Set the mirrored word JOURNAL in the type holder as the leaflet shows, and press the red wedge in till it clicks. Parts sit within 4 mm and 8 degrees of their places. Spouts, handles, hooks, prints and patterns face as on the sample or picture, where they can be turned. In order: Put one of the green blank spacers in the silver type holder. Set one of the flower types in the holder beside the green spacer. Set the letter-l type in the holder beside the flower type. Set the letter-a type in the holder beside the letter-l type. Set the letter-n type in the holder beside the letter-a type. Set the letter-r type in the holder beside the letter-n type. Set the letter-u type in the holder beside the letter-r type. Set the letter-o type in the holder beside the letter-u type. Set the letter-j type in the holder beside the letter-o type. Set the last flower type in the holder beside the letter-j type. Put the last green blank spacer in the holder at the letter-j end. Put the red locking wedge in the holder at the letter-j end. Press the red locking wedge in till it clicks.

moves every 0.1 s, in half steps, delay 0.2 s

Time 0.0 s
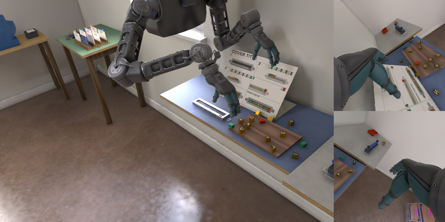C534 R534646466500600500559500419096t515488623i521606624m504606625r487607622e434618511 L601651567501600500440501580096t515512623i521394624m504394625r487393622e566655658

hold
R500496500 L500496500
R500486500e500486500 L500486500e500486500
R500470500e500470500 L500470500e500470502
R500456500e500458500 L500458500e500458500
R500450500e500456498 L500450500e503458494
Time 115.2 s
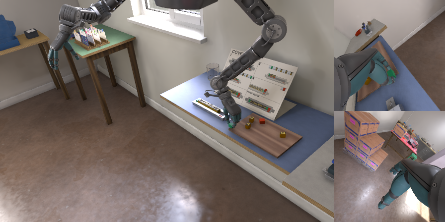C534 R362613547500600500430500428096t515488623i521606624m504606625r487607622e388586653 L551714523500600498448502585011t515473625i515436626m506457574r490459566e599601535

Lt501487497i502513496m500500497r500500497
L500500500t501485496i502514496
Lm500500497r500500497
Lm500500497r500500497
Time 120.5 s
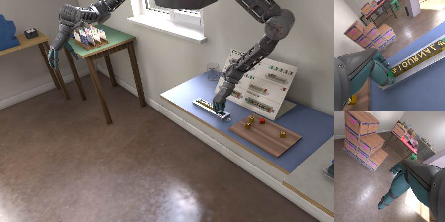C534 R362613547500600500430500428096t515488623i521606624m504606625r487607622e388586653 L541714554500600499579500561018t515477624i516432626m506456564r489457556e602595530

L500498500t500499500i499499500m500500506r500501506
L500488500i500501500m500501505r500500504
L504474499500502500500r500500503
L521462488500510500500
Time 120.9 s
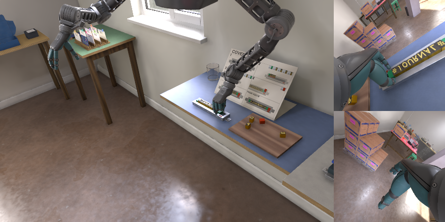C534 R362613547500600500430500428096t515488623i521606624m504606625r487607622e388586653 L541713554500600499579500561020t515477624i515428626m507456572r490460564e602595530

L541458475500518500500
L573472457500530500500
L598492445500542502500
L612502436500548502500
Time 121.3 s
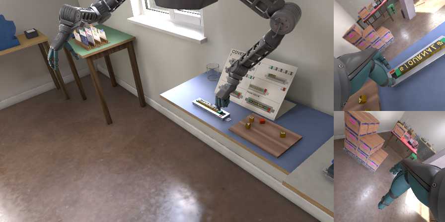C534 R362613547500600500430500428096t515488623i521606624m504606625r487607622e388586653 L547706551500600499585500553019t515477624i515429626m507457573r490460566e605588525

L614502434500548500500
L612502436500548500500
L610502437500548500500
L598504445500542500500
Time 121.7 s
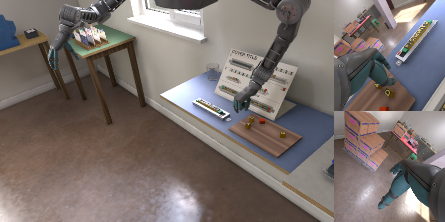C534 R362613547500600500430500428096t515488623i521606624m504606625r487607622e388586653 L573706535499600498598501517019t515477624i515429626m507457573r490459566e607573513

L580506454500534500500
L548516474500522500500
L521522488500510500500
L504518499500504500500
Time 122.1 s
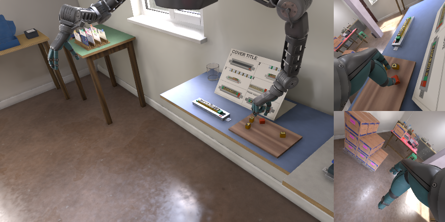C534 R362613547500600500430500428096t515488623i521606624m504606625r487607622e388586653 L590706525499600498600501493019t515477624i515429626m507457573r490459566e606571511

hold
hold
hold
hold
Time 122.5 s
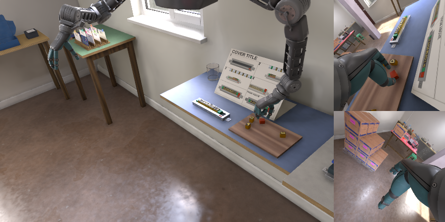C534 R362613547500600500430500428096t515488623i521606624m504606625r487607622e388586653 L591709525499600498600501490019t515477624i515429626m507457573r490459566e605574512

L500508502500500498500
L498518502t500495500i500505500
L498524502
L500522502t500495500i500506500
L500514502t500496500i500506500
